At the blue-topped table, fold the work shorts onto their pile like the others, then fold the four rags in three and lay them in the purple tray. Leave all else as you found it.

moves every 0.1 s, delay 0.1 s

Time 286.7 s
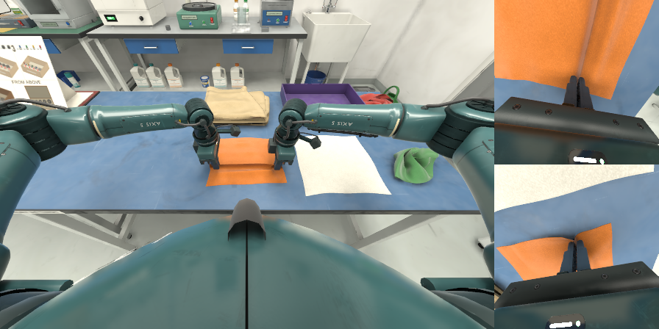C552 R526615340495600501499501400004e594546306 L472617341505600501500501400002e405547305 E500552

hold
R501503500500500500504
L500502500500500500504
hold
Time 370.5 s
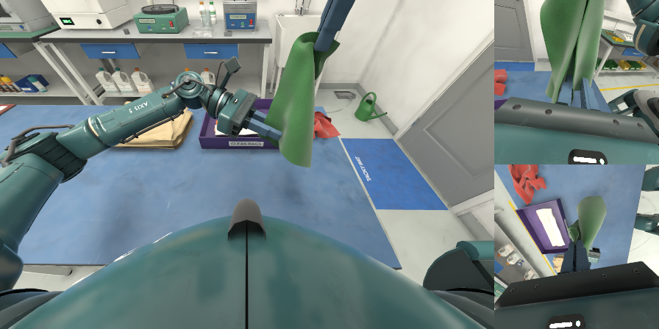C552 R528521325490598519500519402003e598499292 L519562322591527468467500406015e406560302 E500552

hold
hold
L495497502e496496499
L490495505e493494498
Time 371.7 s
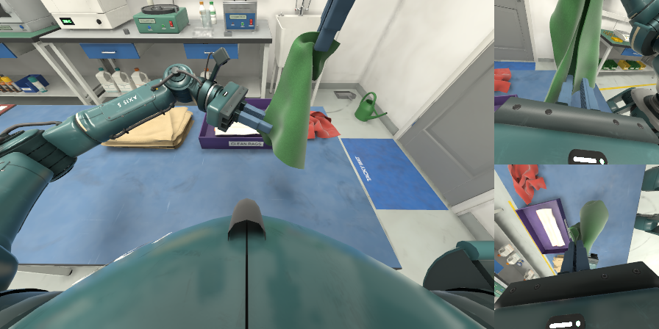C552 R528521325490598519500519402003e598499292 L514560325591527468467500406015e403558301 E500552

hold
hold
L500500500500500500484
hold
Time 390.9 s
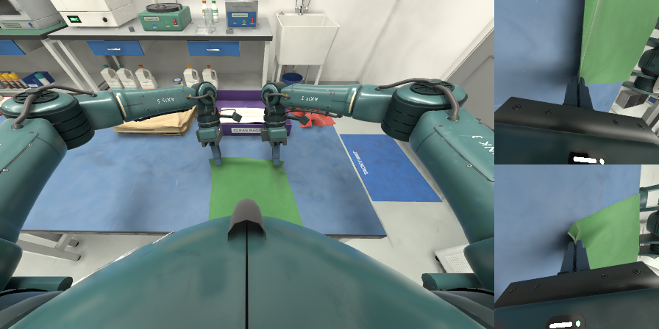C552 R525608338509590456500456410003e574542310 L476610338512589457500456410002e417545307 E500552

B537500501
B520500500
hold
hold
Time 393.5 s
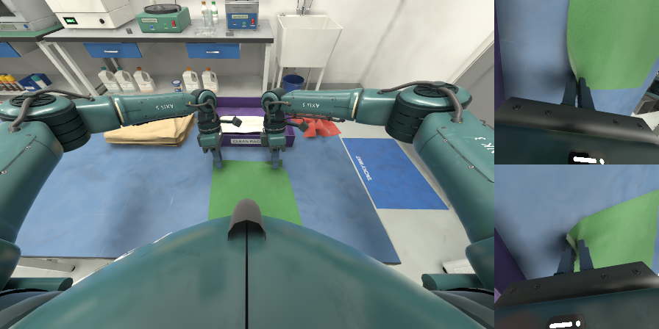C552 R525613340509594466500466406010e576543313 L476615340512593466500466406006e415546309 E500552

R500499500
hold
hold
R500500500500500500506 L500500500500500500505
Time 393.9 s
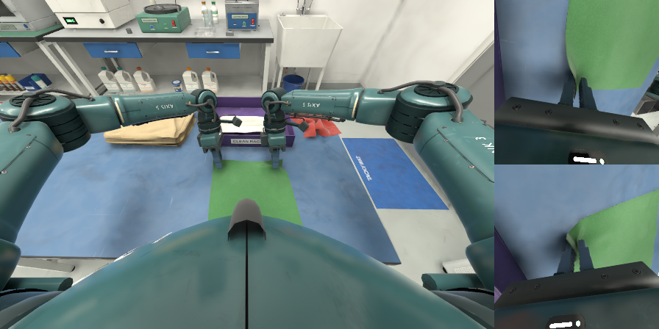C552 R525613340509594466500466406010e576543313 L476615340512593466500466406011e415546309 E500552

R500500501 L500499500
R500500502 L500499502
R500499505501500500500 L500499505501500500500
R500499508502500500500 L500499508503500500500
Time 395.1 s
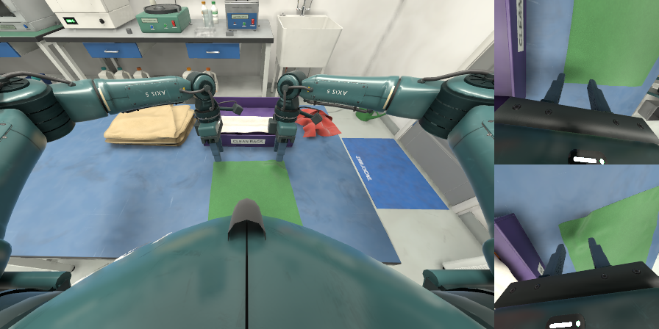C552 R526602343493598480500480402044e589537309 L476604342510597479500479402044e412538309 E500552

R500499457506500501500 L499500457506499500500
R499500457506500500504 L500500457506500500504e481492489
R499500457506500500500 L500500457506500500500
R500500456506500500504 L500500456506500500504
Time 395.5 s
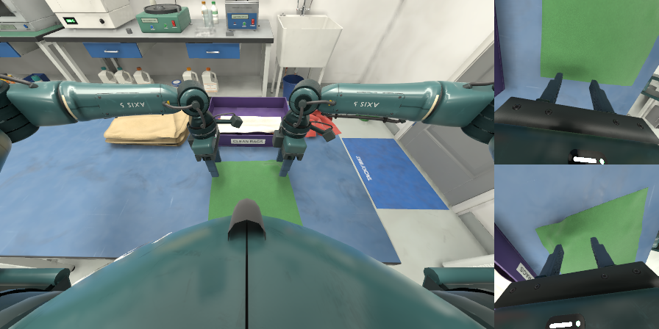C552 R526601326490599490500490401052e600535303 L476603326510599490500490401052e402535304 E500552

R500500456506500500500e513496491 L499501456506500500500
R500500460505500500500e508495494 L500500461506500500500
R500499476503500500500 L500500477
R500500492 L500500492
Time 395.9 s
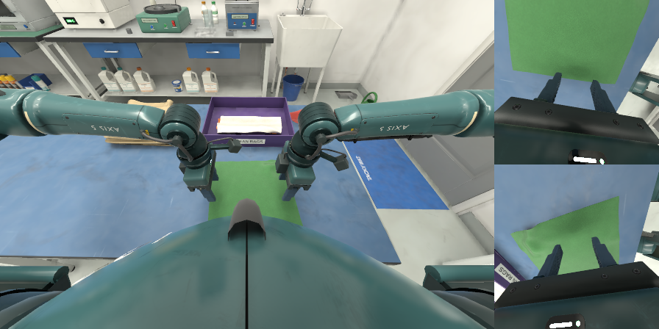C552 R526601308490600499500499400056e605534299 L476603308510599500500500400056e398534300 E500552

hold
hold
R504512502500498499500 L503512500500499501500
R509524504500497497500 L505524500500498503500
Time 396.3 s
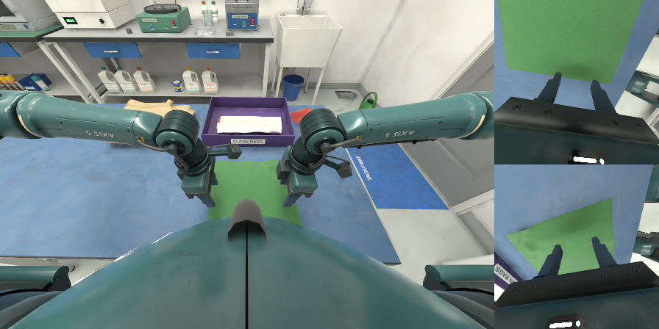C552 R526601306490600500500500400056e605533299 L476603306510600500500500400056e397534300 E500552

R511530505500497497500 L506530499500497504500
R510528504500497497500 L506528499500497503500
R507520502500498498500 L504520499
R502512501 L501512500
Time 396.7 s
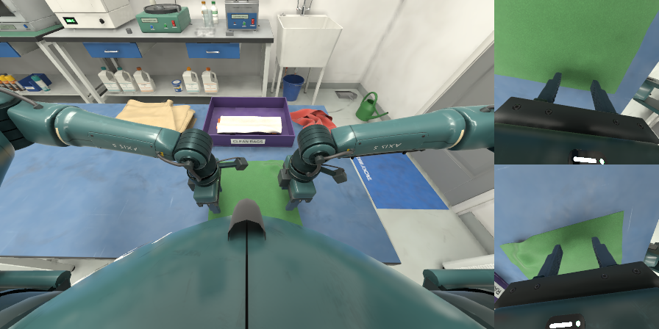C552 R530612308494600500504500400056e605539299 L478614306505600500504500400056e403540304 E500552

R500508500 L500508500
R500507500 L500506500
R500504500 L500504500
hold
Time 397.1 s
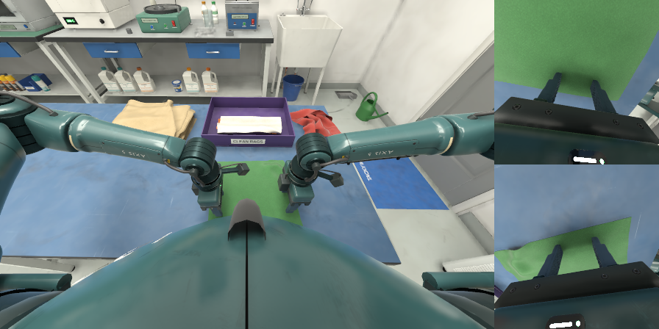C552 R531616308495600500505500400056e605541299 L479618306505600500505500400056e404542304 E500552

hold
hold
R500502500500500500496 L500503500500500500497
hold
hold
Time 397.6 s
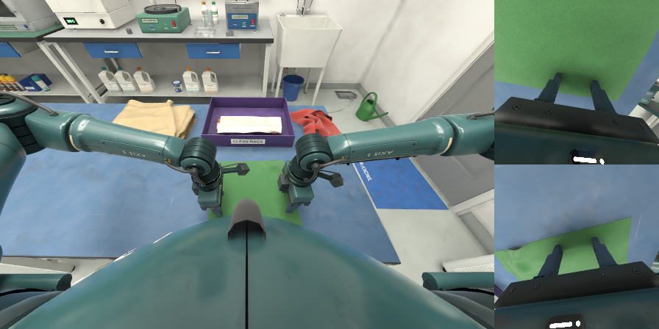C552 R531616308495600500505500400056e605541299 L479618306505600500504500400055e404542305 E500552

L500503500500500500497
hold
hold
R500502500500500500497 L499503500500500500497
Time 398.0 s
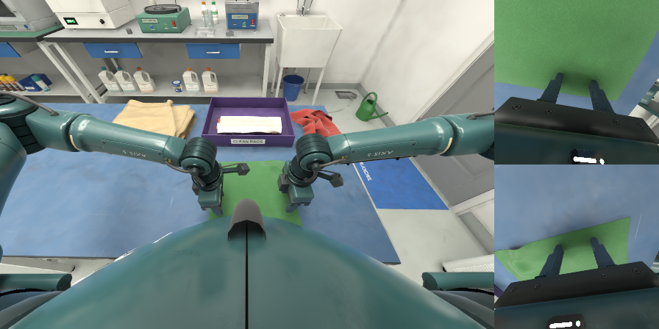C552 R531616308495600500505500400053e605541299 L479618306505600500504500400050e404542305 E500552

hold
hold
R500502500499500500497
hold
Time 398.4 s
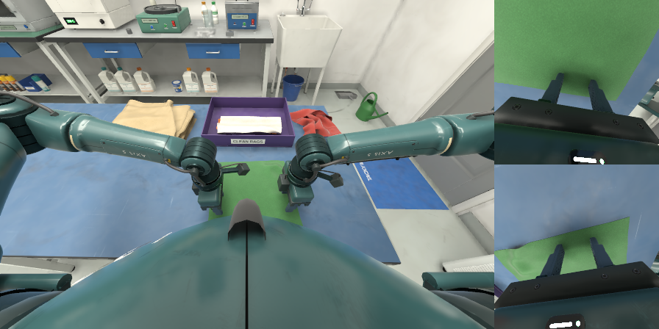C552 R531616308495600500505500400047e605541300 L479618306505600500504500400048e404542305 E500552

hold
R500502500500500500497 L499503500500500500497
hold
hold
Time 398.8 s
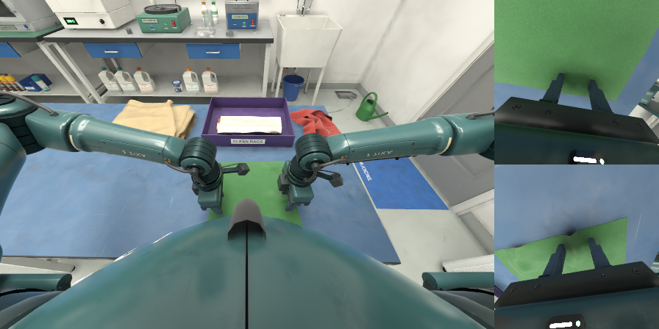C552 R531616308495600500505500400044e605541300 L479618306505600500504500400045e404542305 E500552

hold
R500502500500500500497 L499503500500499500497
R500502500500500500508
L500503500500500500500
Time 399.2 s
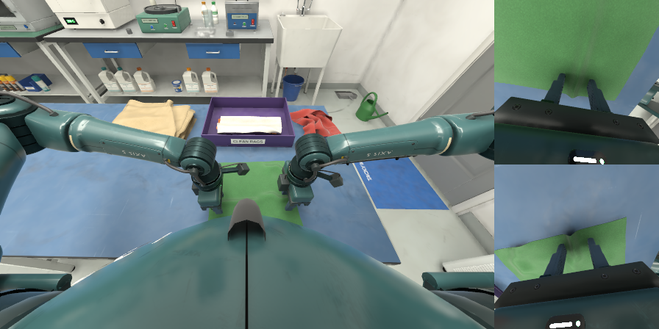C552 R531616308495600500505500400042e605541300 L479618306505600500505500400042e404542305 E500552

R500502500499500500497 L500503500500500500496
hold
hold
hold
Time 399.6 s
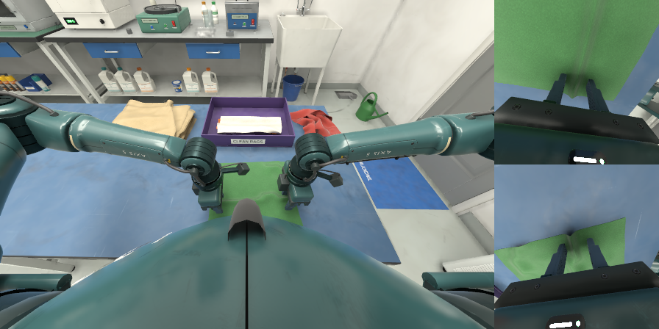C552 R530616308495600500505500400039e605541300 L479618306505600500505500400039e404542305 E500552

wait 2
R501502500500500500496 L499503500500500500497
L499503500500500500497e502496501
Le501496501
L499503500500500500497
hold
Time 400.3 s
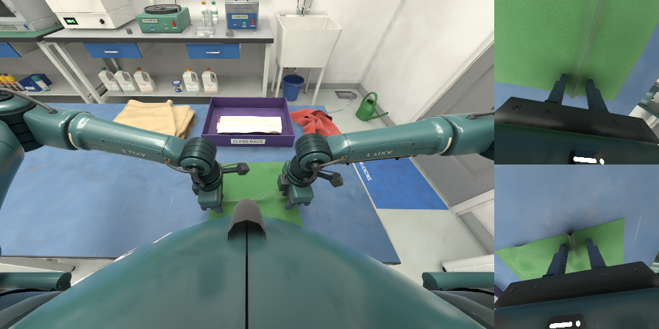C552 R531616308495600500505500400035e605541300 L479618306505600500505500400033e404541305 E500552

hold
R500502500500500500497 L500503500500500500497
hold
R500502500499500500497
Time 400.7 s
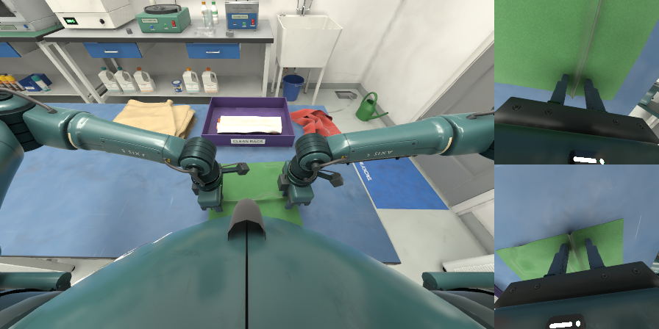C552 R531616308495600500505501400033e605541300 L479618306505600500505500400031e404541305 E500552

hold
hold
R500502500500500500497 L500503500500500500497
hold
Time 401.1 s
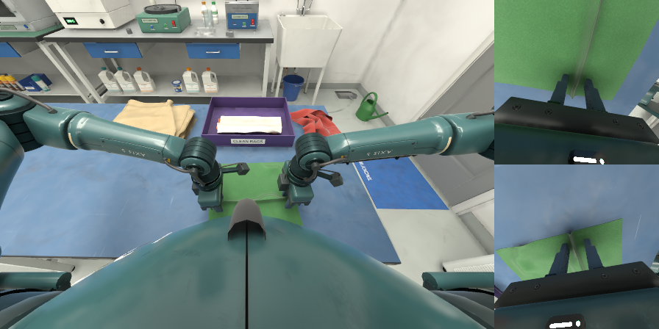C552 R531616309495600500505500400027e605541300 L479618306505600500505500400028e404541305 E500552

hold
R500502500500500500497 L499503500500500500497
hold
hold
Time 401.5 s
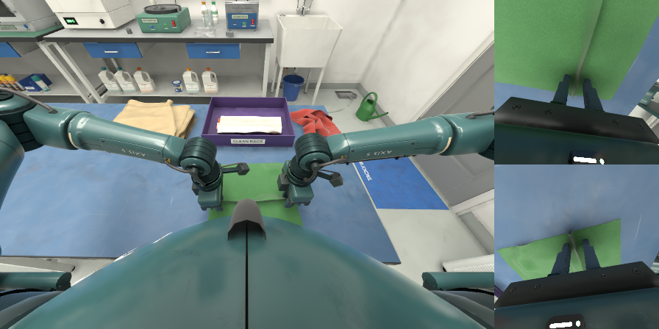C552 R530616308495600500505500400024e605541300 L479618306505600500505500400025e404541305 E500552

R501502500499500500497 L500503500500500500496
hold
hold
hold
R500502500500501500497 L499503500500500500497
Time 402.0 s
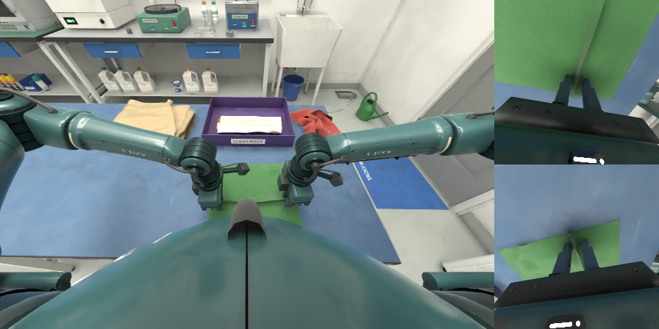C552 R531616308495600500505500400021e605541300 L479618306505600500505500400022e405541305 E500552

hold
L500503500500500500497
hold
R501502500500500500496 L500503500500500500497
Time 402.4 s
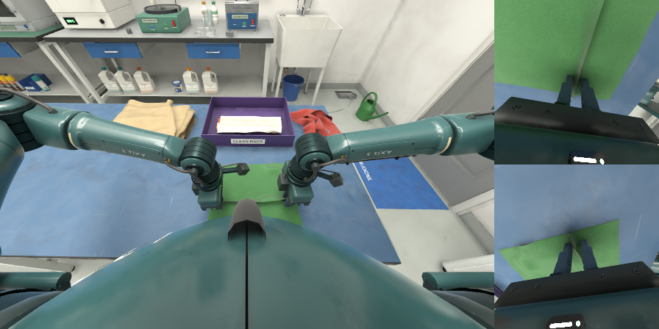C552 R531616309495600500505500400019e605541300 L479618306505600501505500400017e404541305 E500552

hold
hold
hold
R500502500499500500496 L499503500500500500496
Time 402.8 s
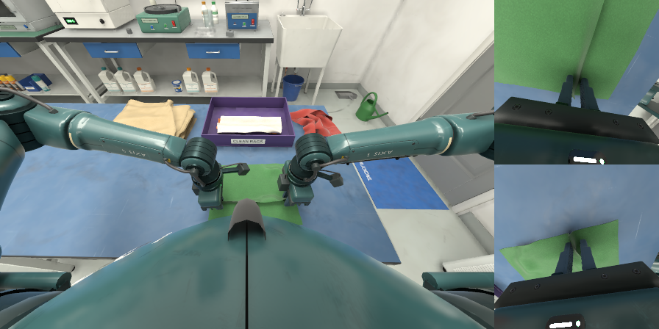C552 R531616308495600500505501400015e605541300 L479618306505600501505500400015e405541305 E500552

hold
hold
hold
R500502500500500500497 L500503500500500500497
hold
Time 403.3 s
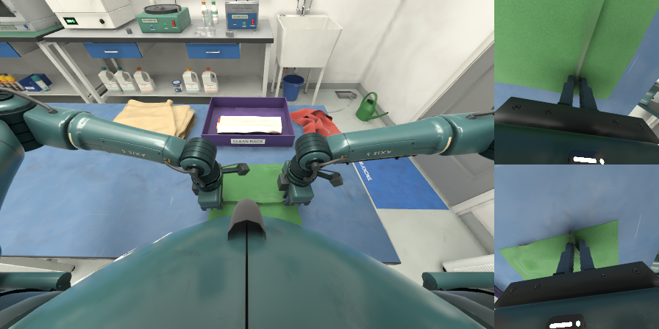C552 R531616309495600500505500400012e605541300 L479618306505600501505500400012e404541305 E500552

hold
hold
R500501500500500500495 L499502501500500500495
R500501500500500500495 L499502501500500500495
hold
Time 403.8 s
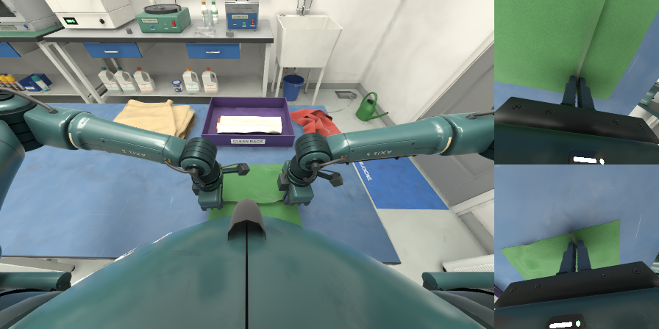C552 R531616309495600500505500400003e605541300 L479618306505600501505501400002e405541305 E500552

hold
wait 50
R501497500 L500498499
R501492500 L500493500
R500484502e501488500 L500484502
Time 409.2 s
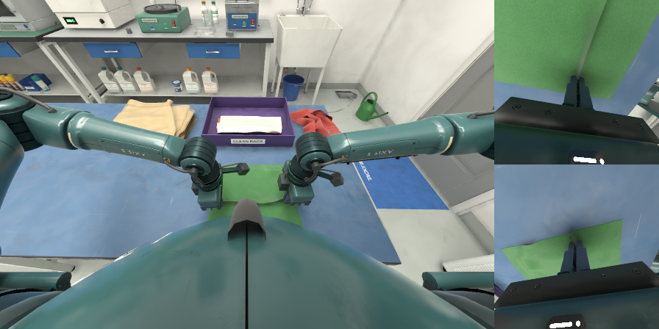C552 R531615308495600500505500400003e605541299 L479617306505600501505500400002e405540305 E500552

R499478503 L499477504
R499474505 L499475504
R500473506 L500473505
R500467509 L500467509
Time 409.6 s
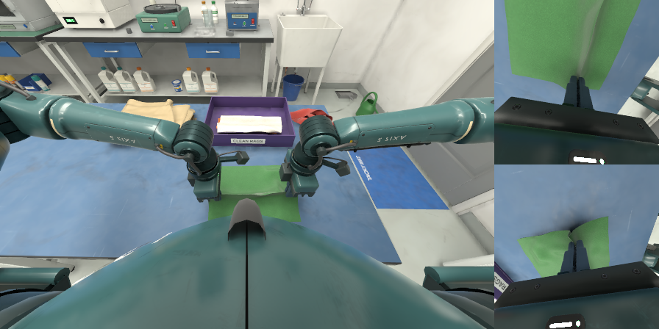C552 R531605310495600500505500400003e605535299 L479607307505600501505500400002e403536304 E500552

R499461513501500500500 L499461513501501500500
R499458515 L499458514
R499458515501500500500 L499458514501500500500
R499457515501500500500e498478498 L500458514501500500500
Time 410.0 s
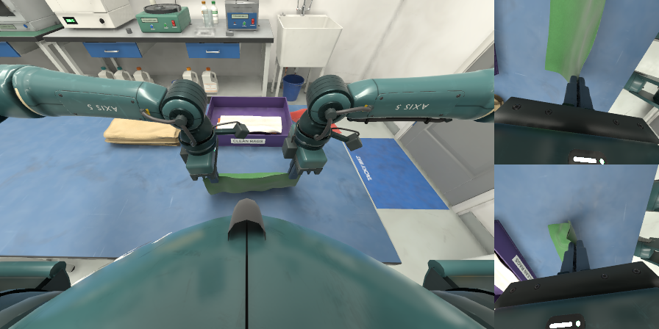C552 R530589315495600501505501400003e606528298 L478590312505600502504501400002e402528303 E500552

R499459516502501500500e497478498 L499459515502500501500
R498465518503501500500 L498465519503501501500
R497473521504502500500 L498473524505502500500
R497476523505502500500 L497476526505502500500
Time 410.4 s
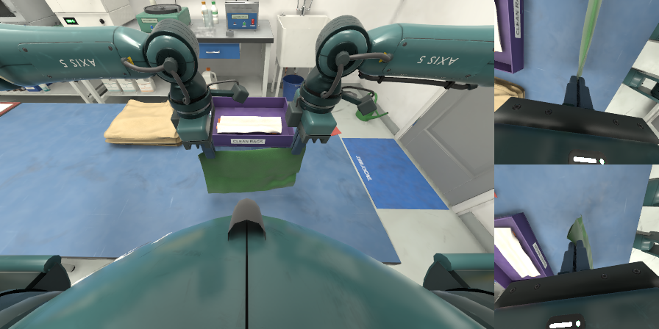C552 R530574321495600504504504400003e604520297 L478576319504600504504504400002e402520301 E500552

R497476523506502500500 L497476526505502500500
R497476522506502500500 L497476526506502500500e503488498
R497478523506502500500 L497478527506502500500e503488498
R498485528507501500500 L499485530507501500500
